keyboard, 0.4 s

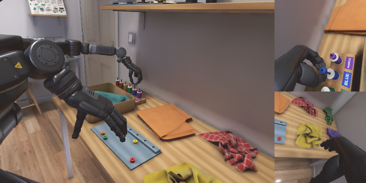R -91 289 406, 0 100 0, 99 0 14, 96, tips 15 -12 123, 21 106 124, 4 106 125, -13 107 122, -28 104 102. L -1 433 1206, 0 100 0, -98 0 19, 13, tips 15 -32 124, 24 -60 126, 6 -60 125, -10 -41 59, -22 -40 54. Base. Camera 559, 1 38 92, 100 -3 0

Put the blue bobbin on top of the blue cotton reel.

L> a2 f2 x13
